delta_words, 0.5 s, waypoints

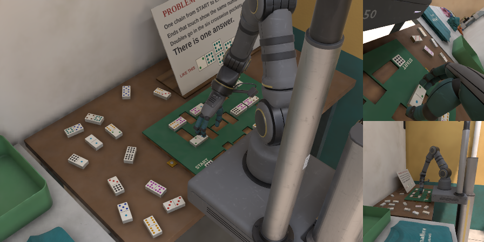R 83 951 931, 1 100 0, -74 1 -67, 45, tips 13 11 105, 18 68 105, 4 69 105. Base. Camera 1017, 0 70 71, 100 0 0

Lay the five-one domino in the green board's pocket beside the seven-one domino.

R left 150 near 112 cw 8 open 1t500499500i500501500m500499500 B500500500
